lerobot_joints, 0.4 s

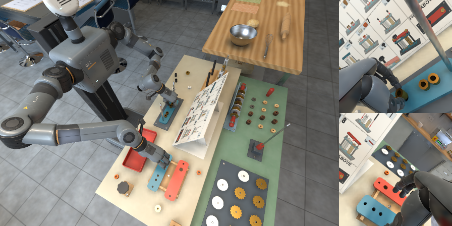R joints 80 84 -93 114 58 -46 65, 623 -280 133, 0 -1 -100, 100 0 0, 70, tips 17 3 124, 28 90 125, 6 90 124, -16 90 121. L joints 36 35 -57 118 12 -100 74, 519 69 53, -3 12 -99, -99 -15 1, 6, tips 18 -30 123, 25 -61 125, 6 -45 63, -14 -42 56. Torso joints 610. Base. Camera 799 -430 857, -27 46 -85, 89 44 -5
{"right_j1.pos": 80.0, "right_j2.pos": 84.3, "right_j3.pos": -93.1, "right_j4.pos": 114.0, "right_j5.pos": 57.8, "right_j6.pos": -46.2, "right_j7.pos": 64.8, "right_grip.pos": 73, "right_thumb_x.pos": 16.7, "right_thumb_y.pos": 3.4, "right_thumb_z.pos": 123.5, "right_index_x.pos": 27.5, "right_index_y.pos": 90.0, "right_index_z.pos": 124.6, "right_middle_x.pos": 5.6, "right_middle_y.pos": 90.0, "right_middle_z.pos": 124.3, "right_ring_x.pos": -16.5, "right_ring_y.pos": 90.5, "right_ring_z.pos": 120.9, "left_j1.pos": 36.5, "left_j2.pos": 34.9, "left_j3.pos": -57.4, "left_j4.pos": 117.8, "left_j5.pos": 12.5, "left_j6.pos": -100.3, "left_j7.pos": 73.8, "left_grip.pos": 7, "left_thumb_x.pos": 17.7, "left_thumb_y.pos": -30.2, "left_thumb_z.pos": 123.1, "left_index_x.pos": 24.8, "left_index_y.pos": -61.1, "left_index_z.pos": 124.5, "left_middle_x.pos": 5.6, "left_middle_y.pos": -45.0, "left_middle_z.pos": 63.3, "left_ring_x.pos": -13.5, "left_ring_y.pos": -42.4, "left_ring_z.pos": 56.2, "t1.pos": 609.8, "forward.pos": 0.0, "left.pos": 0.0, "turn_left.pos": 0.0}

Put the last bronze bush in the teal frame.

{"right_j1.pos": 80.0, "right_j2.pos": 84.3, "right_j3.pos": -93.1, "right_j4.pos": 114.0, "right_j5.pos": 57.8, "right_j6.pos": -46.2, "right_j7.pos": 64.7, "right_grip.pos": 73, "right_thumb_x.pos": 16.6, "right_thumb_y.pos": 3.5, "right_thumb_z.pos": 123.5, "right_index_x.pos": 27.7, "right_index_y.pos": 89.8, "right_index_z.pos": 124.6, "right_middle_x.pos": 5.6, "right_middle_y.pos": 90.3, "right_middle_z.pos": 124.3, "right_ring_x.pos": -16.9, "right_ring_y.pos": 90.5, "right_ring_z.pos": 120.9, "left_j1.pos": 35.7, "left_j2.pos": 35.2, "left_j3.pos": -57.8, "left_j4.pos": 117.8, "left_j5.pos": 11.9, "left_j6.pos": -99.6, "left_j7.pos": 74.0, "left_grip.pos": 0, "left_thumb_x.pos": 19.5, "left_thumb_y.pos": -37.4, "left_thumb_z.pos": 121.3, "left_index_x.pos": 24.3, "left_index_y.pos": -54.2, "left_index_z.pos": 122.3, "left_middle_x.pos": 5.6, "left_middle_y.pos": -45.1, "left_middle_z.pos": 63.3, "left_ring_x.pos": -13.4, "left_ring_y.pos": -42.5, "left_ring_z.pos": 56.1, "t1.pos": 609.8, "forward.pos": 0.0, "left.pos": 0.0, "turn_left.pos": 0.0}
